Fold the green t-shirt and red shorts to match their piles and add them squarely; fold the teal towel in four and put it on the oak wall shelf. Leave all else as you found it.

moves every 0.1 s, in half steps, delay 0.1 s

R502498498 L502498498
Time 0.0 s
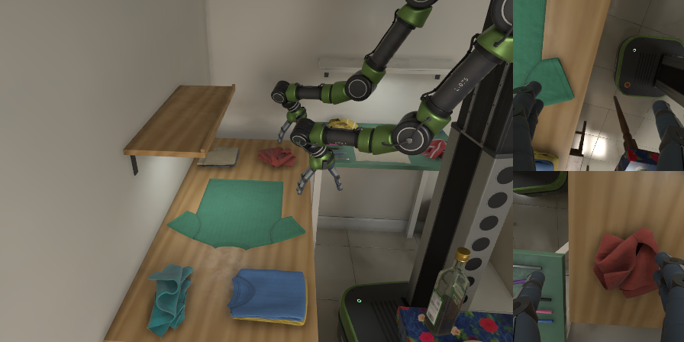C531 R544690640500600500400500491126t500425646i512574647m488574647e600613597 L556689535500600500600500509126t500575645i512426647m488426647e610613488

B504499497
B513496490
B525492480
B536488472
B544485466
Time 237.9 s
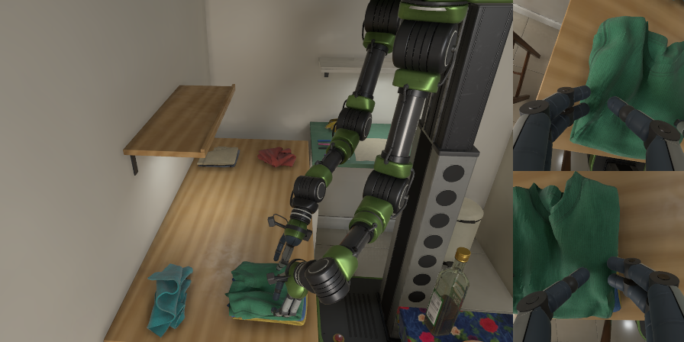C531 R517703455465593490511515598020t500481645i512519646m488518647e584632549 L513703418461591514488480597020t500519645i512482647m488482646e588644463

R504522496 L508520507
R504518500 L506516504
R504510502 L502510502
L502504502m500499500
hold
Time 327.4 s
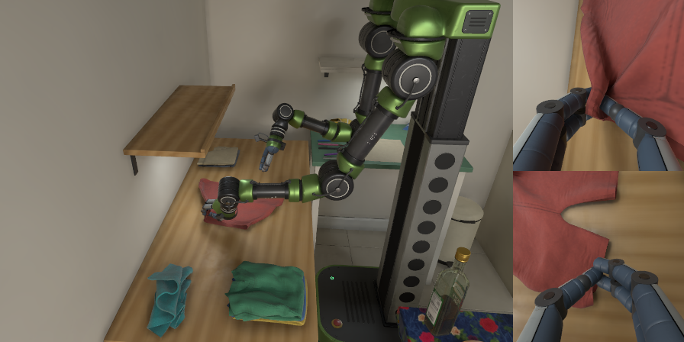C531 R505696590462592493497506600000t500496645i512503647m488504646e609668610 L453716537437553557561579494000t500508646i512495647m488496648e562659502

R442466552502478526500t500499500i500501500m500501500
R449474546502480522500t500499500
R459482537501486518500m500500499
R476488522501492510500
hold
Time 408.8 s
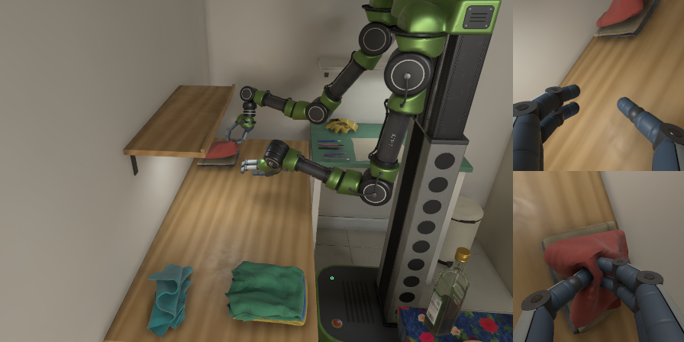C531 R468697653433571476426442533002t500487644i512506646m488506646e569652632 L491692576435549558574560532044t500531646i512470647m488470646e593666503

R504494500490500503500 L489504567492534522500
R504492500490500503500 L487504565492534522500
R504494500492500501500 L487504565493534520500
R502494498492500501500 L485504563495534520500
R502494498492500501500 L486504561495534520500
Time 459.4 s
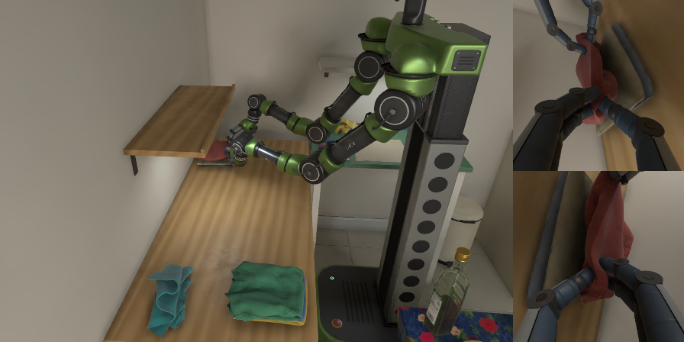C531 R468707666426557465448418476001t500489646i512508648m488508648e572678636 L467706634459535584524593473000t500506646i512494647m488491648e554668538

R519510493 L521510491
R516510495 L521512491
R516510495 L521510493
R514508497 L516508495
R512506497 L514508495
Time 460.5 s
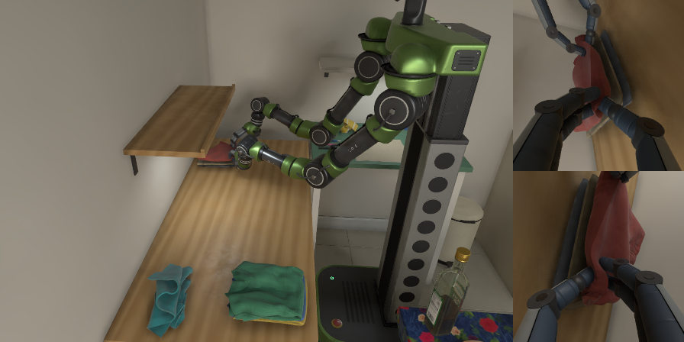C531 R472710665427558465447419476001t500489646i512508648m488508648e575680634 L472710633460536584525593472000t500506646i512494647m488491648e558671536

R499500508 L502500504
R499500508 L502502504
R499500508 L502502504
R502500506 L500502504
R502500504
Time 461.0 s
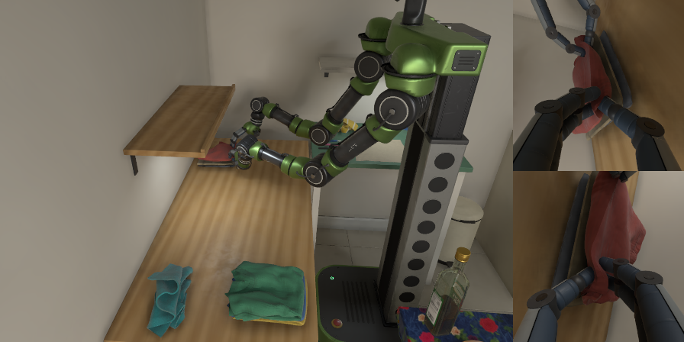C531 R472711667427558465447419476001t500489646i512508648m488508648e575679635 L472711634460536584525593472000t500506646i512494647m488491648e557670537

hold
L502498498
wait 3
Rt500521488i500482490m500482490 Lt500479487i500517491m500519490
Rt500508495i500495495m500495495 Lt500493495i500505496m500508495
Rt500494499i500508498m500508498 Lt500507499i500493499m500496498
R502496500t500490500i500511499m500511499 Lt500512500i500489500m500492499
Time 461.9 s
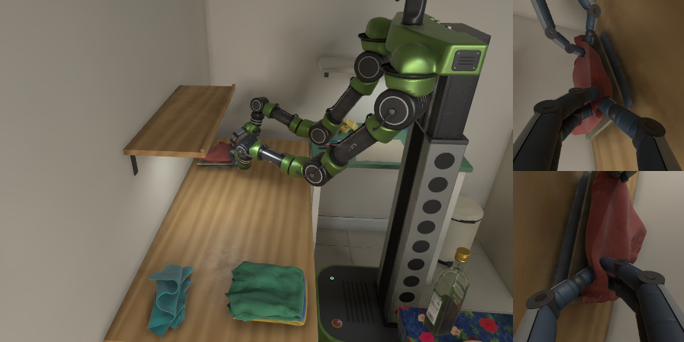C531 R472711667427558465447419476008t500487644i512512646m488512646e575679635 L472711634460536584525593472002t500509644i512491646m488489647e557670537

Rt500488501i500511500m500512500 L502496496500502500500t500513501i500488501m500492499
Rt500491501m500508501 Li500493501
Rt500496501i500503501m500503501 Lt500503500m500498500
Rt500497501 L502498498500500500500
Rt500499501i500499500m500499500 Lt500500501
Rt500504499i500496499m500496499
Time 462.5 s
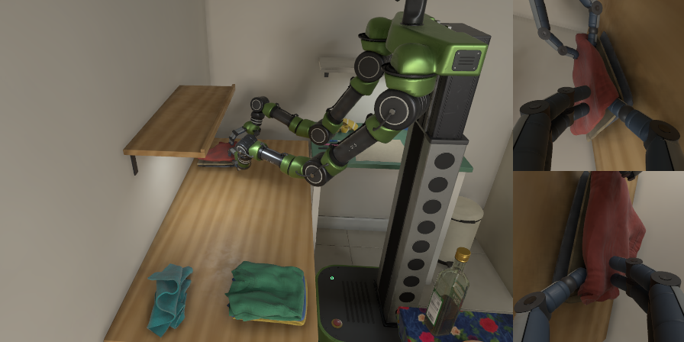C531 R472710668427558465447419476024t500479645i512521647m488521647e574679635 L472710634460536584525593472019t500518645i512483647m488483646e557670537

R500498496t500507498i500493498m500494498
R500496496t500505499i500495499m500496499 L502496498
Rt500502500i500498500
R502494498 L502494498
hold
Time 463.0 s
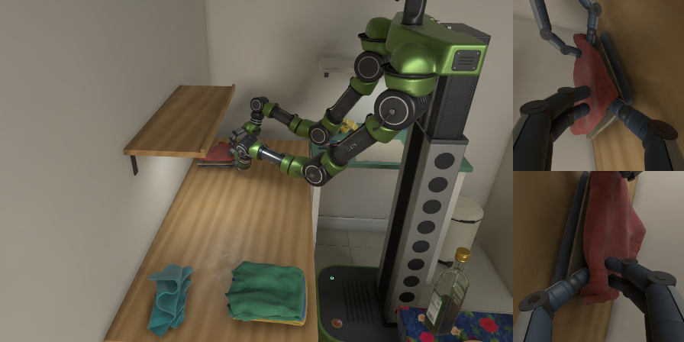C531 R472710667427558465447419476015t500484644i512516646m488516646e574679635 L472710634460536584525593472019t500518646i512483647m488483646e557670537

Rt500499500
Rm500500501
Rt500499501m500501501
Ri500501500
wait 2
R508496499 L503498492
R514496501i500499500 L505498486
R520498503502500502500 L505498480
R526498504 L508496476
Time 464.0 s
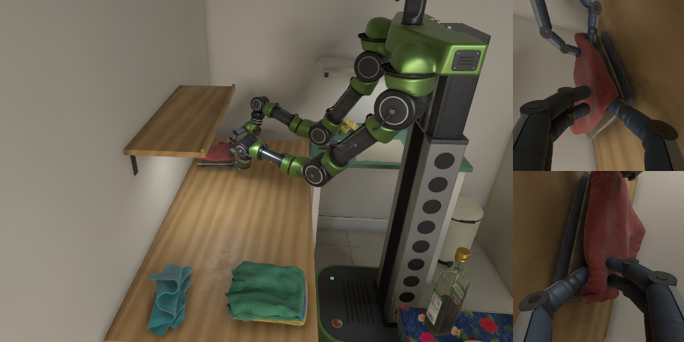C531 R473710668427558465447419476017t500482646i512517646m488517646e575680635 L472710633460536584525593472019t500518646i512483647m488483646e558671536

R528496506 L508496474
R528496506 L508496473
R526496506 L508496473
R524496506 L508496474
R522496506 L508494476
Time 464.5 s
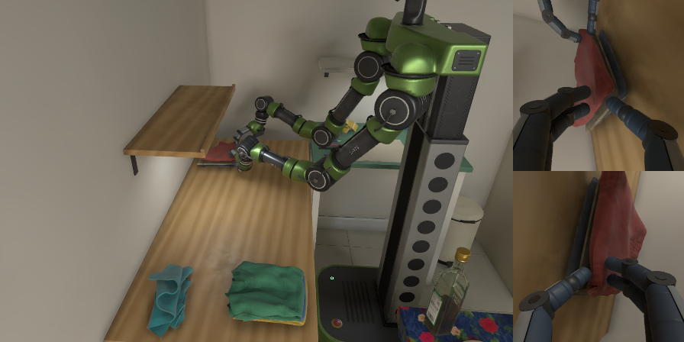C531 R478710669426558466447419475017t500483645i512516646m488517646e579681634 L473710628460536584525593472019t500518646i512483647m488483646e560674533

R522494506t500496500i500504500m500503500 L508496476
R522492506 L508492476
R522490506t500497500 L508488478
R520486505 L508484478
R518484505 L510482479
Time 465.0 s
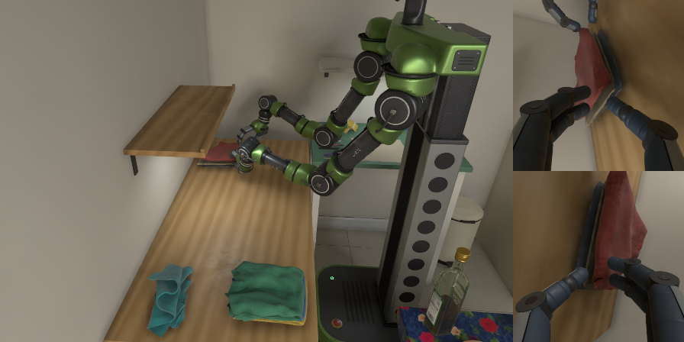C531 R483708671426558466447419475024t500479646i512520646m488520647e581682634 L475708624460536584525593472019t500518646i512483647m488483646e562676530

R516480505 L507480480
R516478503 L507478482
R512480503 L507480484
R510484503 L507482488
hold
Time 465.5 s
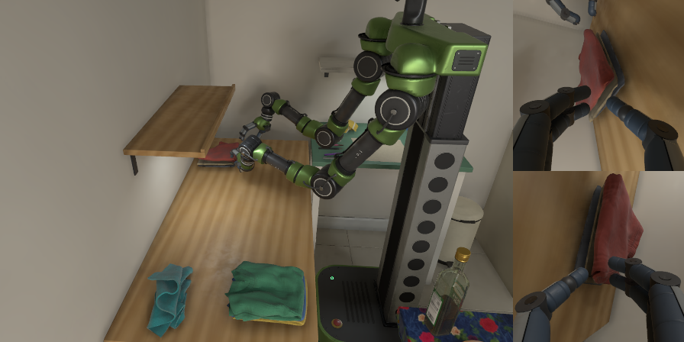C531 R485705672426558466448419475024t500479646i512520646m488520647e582682634 L476705621460536584525593472019t500518646i512483647m488483646e564678528

hold
hold
hold
R492490493t500505500i500496500m500495500 L507490482
R483484489 L515480463
R471476482t500505500i500496500m500495500 L524470442
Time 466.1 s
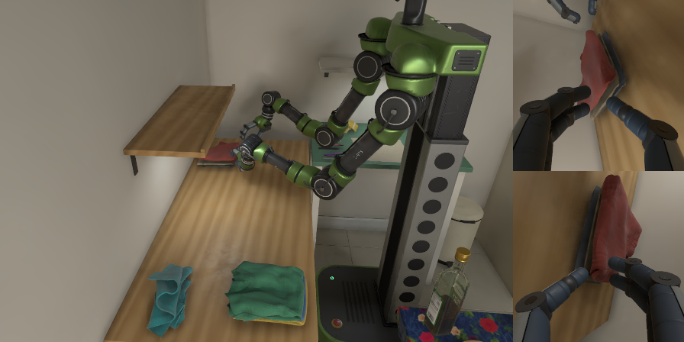C531 R484704672426558466448418475018t500482646i512517646m488517647e581682635 L477703618460536584525593472019t500518646i512483647m488483646e565679526

R464472475498500500500t500505500i500496500m500495500 L529464430
R460472473t500505500i500496500m500495500 L532462422
R456474473t500505500i500496500m500495500 L530464420
R456480473t500505500i500496500m500495500 L528472422502496500500
R456486473t500505500i500496500m500495500 L523478425502492498500
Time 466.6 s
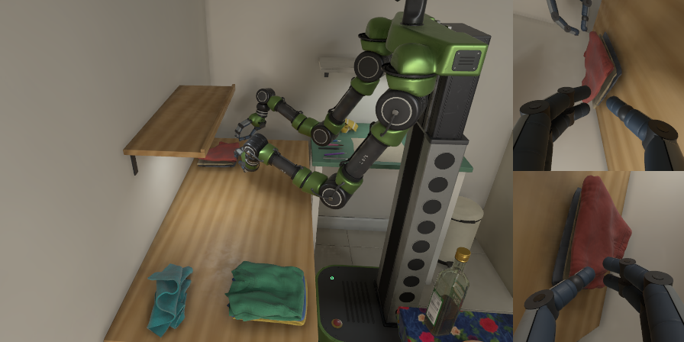C531 R477699668426558465447418476006t500489646i512513646m488511647e575679635 L482696605460536584525593472019t500518646i512483647m488483646e572684518

R456490471502500498500t500505500i500496500m500495500 L523484427503482492500
R456496469t500504500i500496500m500495500 L521488429503474488500
R452496468504502496500i500496500 L521490431505466486500
R452498468502502496500i500496500 L519492435505464484500
R452496468504502496500t500504498i500498499m500497498 L519492437505464484500
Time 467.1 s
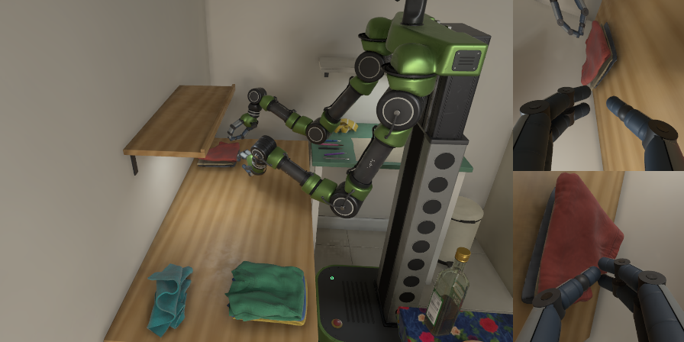C531 R466698661427560466446420475000t500494646i512507646m488505647e569676635 L486693589448538577536591480019t500518646i512483647m488483646e580688511

R452496466502502496500t500510495i500494497m500492496 L518492439505464484500
R452496465504502496500t500517490i500489494m500486493 L517494437505464484500
R452496466502502496500t500512494i500492497m500490496 L515494437505462484500
R454498467504500496500t500504498i500498499m500495498 L513494437505462484500
R454496469502500496500t500500501i500501501m500499500 L513494437505462484500
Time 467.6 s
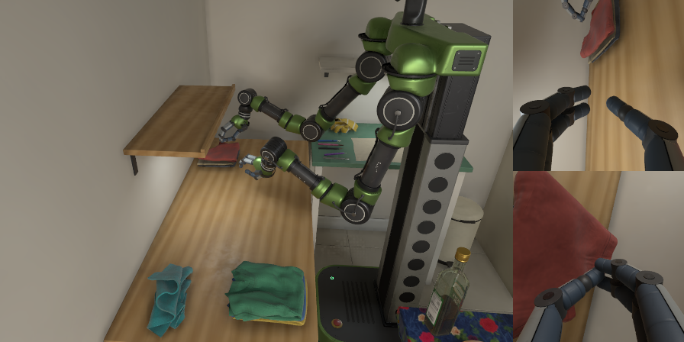C531 R457698656428562468443422475000t500498644i512504645m488503646e561672633 L488692577435542564549587493019t500518646i512483647m488483646e587689507

R456498469504500496500 L513496437505464484500
R458496473504502496500 L511496435505464484500
R462498473504502496500t500501499m500499499 L509496430505464484500
R466496477502502496500t500500499 L507496428507464484500
R468500478 L506498422509464485500
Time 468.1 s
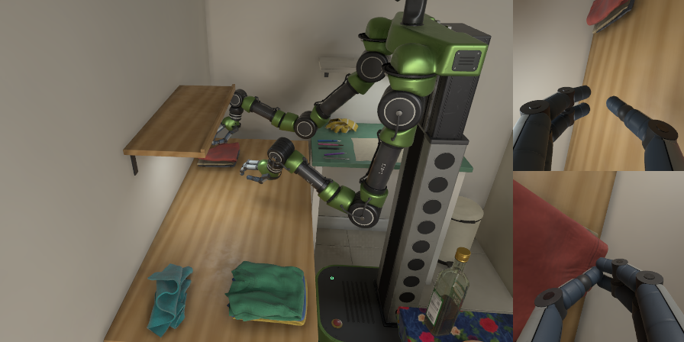C531 R447698650430565470441424473000t500496645i512506646m488504646e554667632 L490692562425548546559580512019t500518646i512483647m488483646e592690504

R467500480t500501499m500498499 L506498418513466485500
R469504480 L504500414515466485500
R469506482 L504498412517466487500
R473510482 L502498410515466487500
R477510484 L501498408515466487500
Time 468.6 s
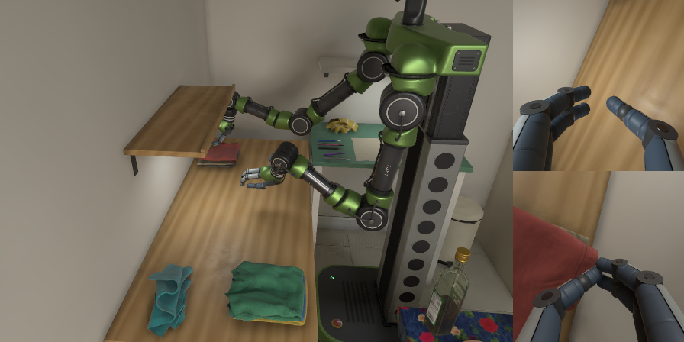C531 R441699646431566470440425473000t500496644i512506646m488504646e549663631 L490692546421552533561572532019t500518646i512483647m488483646e598691501

R483514487 L499498408515466487500
R487518489 L496498410517468487500
R490528493 L494498409515468489500
R494538496 L494500413515470493500
R498540498 L495500427510476495500
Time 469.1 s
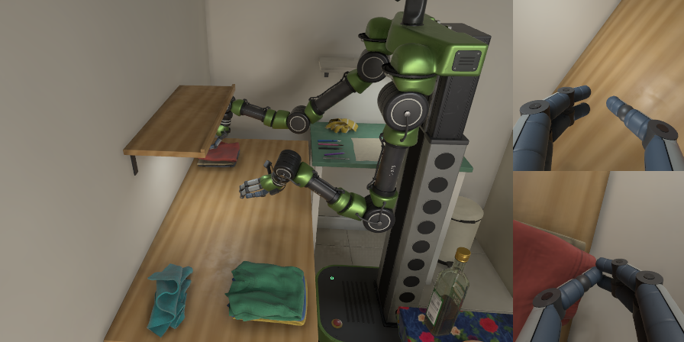C531 R437703644431566470440425473000t500496644i512506646m488504646e547661630 L489692527420556521558562553019t500518646i512483647m488483646e600691500

R502534498 L498500444508482497500
R502520498t500506498i500496498m500494498 L498498468
Rt500515493i500490495m500488495 L499498484502494500500
R502502498t500522487i500484491m500482490
hold
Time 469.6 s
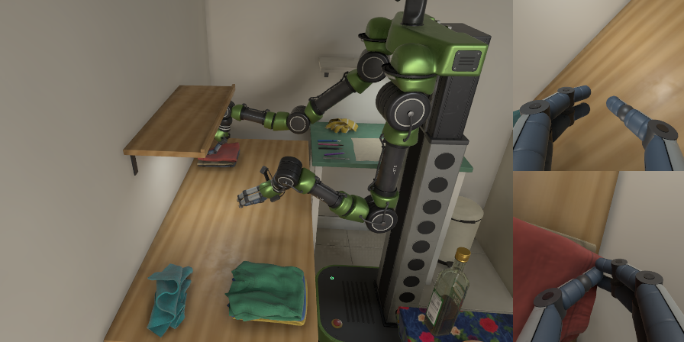C531 R437709644431566470440425473000t500499643i512504645m488503646e547662630 L488692518419557515553558562019t500518646i512483647m488483646e600691499

Rm500483491
Ri500486493
hold
hold
L502500500
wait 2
R502498500
R502500500
R502502500
hold
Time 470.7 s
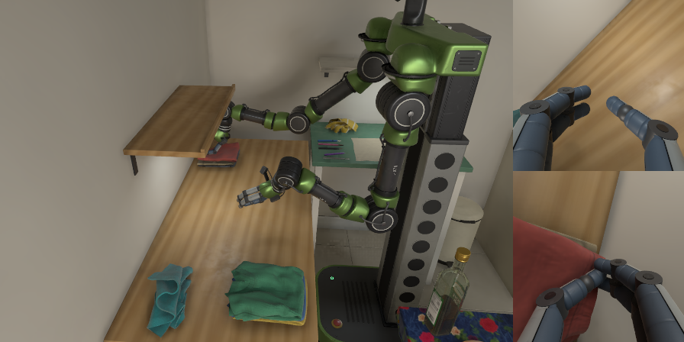C531 R437710644431566470440425473000t500501643i512503645m488502645e547662630 L488692518419557515553558562019t500518646i512483647m488483646e600691499

R502502498
R502502498
R502504498
hold
R502502500
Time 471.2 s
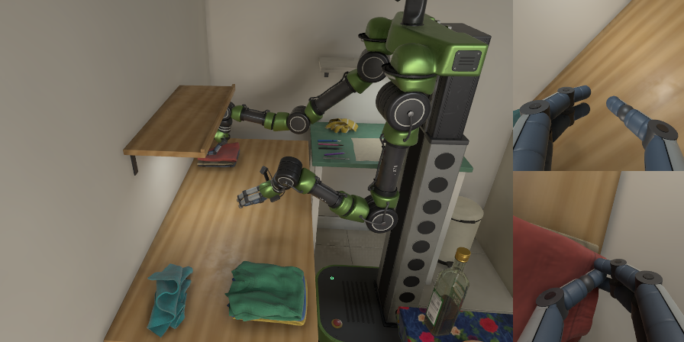C531 R437711644431566470440425473000t500501643i512503645m488502645e547662630 L488692518419557515553558562019t500518646i512483647m488483646e600691499

R502502500
R502502500
R502502498
R502502498
hold
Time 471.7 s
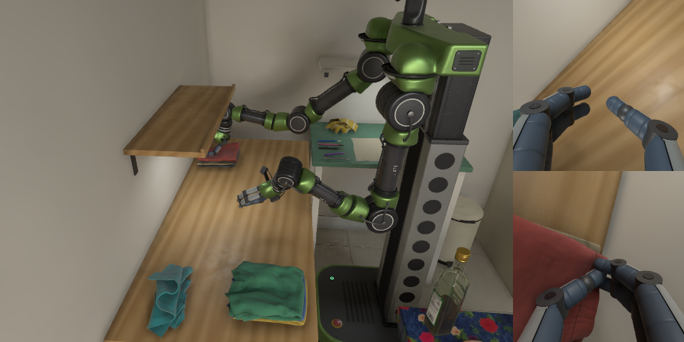C531 R437711644431566470440425473000t500501643i512503645m488502645e547662630 L488692518419557515553558562019t500518646i512483647m488483646e600691499

hold
hold
R502486500
R502472500
R502458500
R504452500
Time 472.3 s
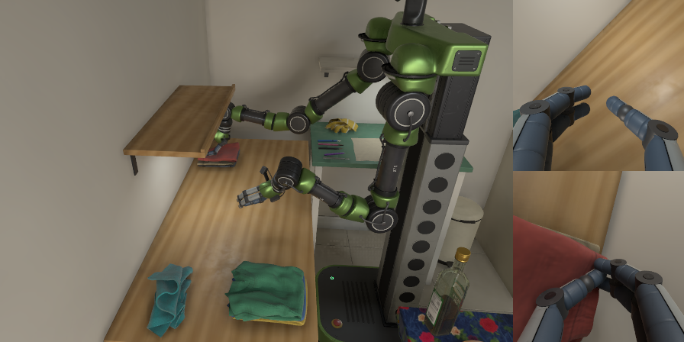C531 R437709644431566471440425473000t500501643i512503645m488502645e547662630 L488692518419557515553558562019t500518646i512483647m488483646e600691499

R510454503
R518458505
R527464510
R537466513
R547470517t500517489
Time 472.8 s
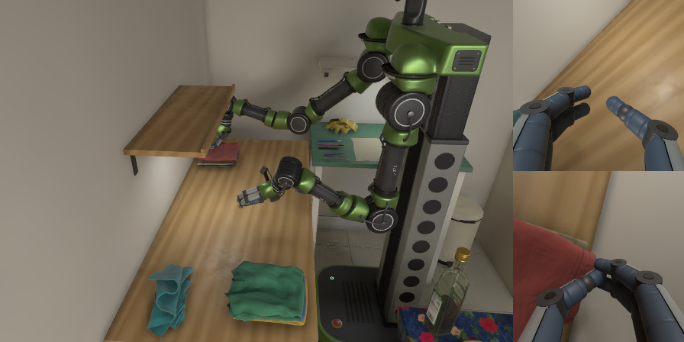C531 R439701645431566471440425473000t500501643i512503645m488502645e550664630 L488692518419557515553558562019t500518646i512483647m488483646e600691499

R557472522
R564476527
R570482529t500512493i500490495m500488494
R564490525t500506497i500495498m500493497
R553494520t500499500i500500501m500498499
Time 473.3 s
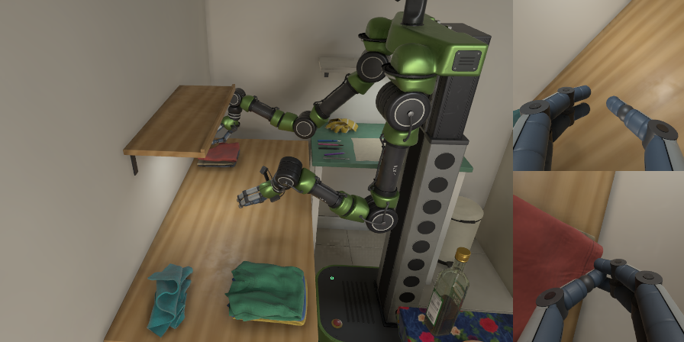C531 R451696650431566471440425473000t500500643i512504645m488502646e558670631 L488692518419557515553558562019t500518646i512483647m488483646e600691499

R533496512t500497501i500502501m500501500
hold
Rt500499500i500502500
Rt500499500i500501500
R502498498
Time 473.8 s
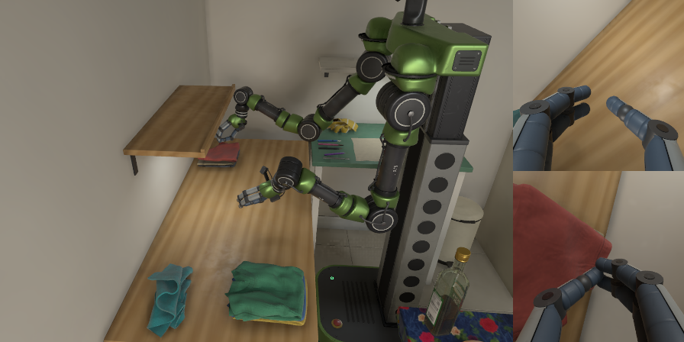C531 R457696652431566470440425473000t500497644i512506646m488504646e561672632 L488692518419557515553558562019t500518646i512483647m488483646e600691499

hold
R512498495498502504500t500497500i500502500m500502500 L500500498502498500500t500508499i500492500m500492500
R533500490495506508500t500489501i500509501m500510501 L498504494502496498500t500516499i500484500m500484500
R557502482489512513500t500480501i500515501m500517501 L497510490504494496500t500520500i500481500m500480500
R578502472485518519500t500480501i500516501m500519501 L495514486506490494500
R589502462482522523500t500487501 L493516481509488493500
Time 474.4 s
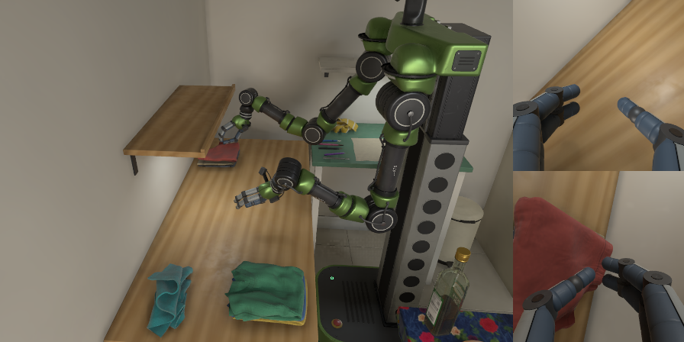C531 R464696650425560472443420480020t500480645i512518647m488517647e569678629 L488694517420558514552556565054t500537646i512466647m488465647e600691499

R589502456482524525500m500507500 L491516481511488493500
R584504454480524523500i500502500 L491514481511488493500
R572506451478522521500t500500501 L491514483511488493500i500499500
R562506448475522512500t500501500 L493512485508488495500
R552506444472520504500m500499500 L493512487506488494500
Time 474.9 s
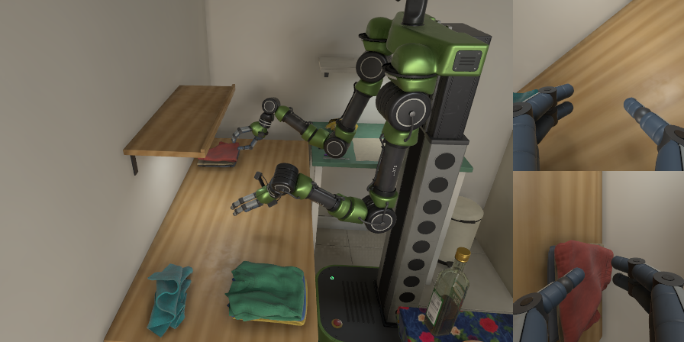C531 R479697641413544478454411500032t500475646i512523647m488524647e592688619 L486697513422561511548548573060t500539646i512463647m488462646e598691499

R547506435468520496500 L495512490504488496500
R541508429467520492500 L493510489502488496500
R537510424467520492500 L495510490502488496500
R534510420467518490500 L495508490504490496500
R532512418467518490500 L497508490504490496500
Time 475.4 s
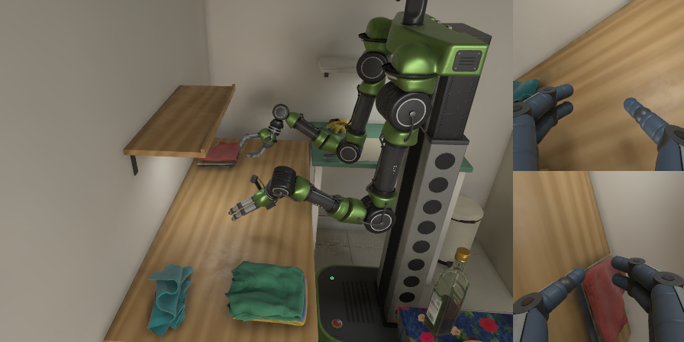C531 R488699626412544481453416527031t500476645i512523647m488523647e604691613 L484699511423564506544545578060t500539646i512462647m488462646e598691499

R528510416467518490500 L495508490504490496500
R526512416467518492500 L495508490504488494500
R524512419467518492500 L495508492504488494500
R523512425469518490500 L497508492504488496500
R521512429469520488500 L498510494502490496500
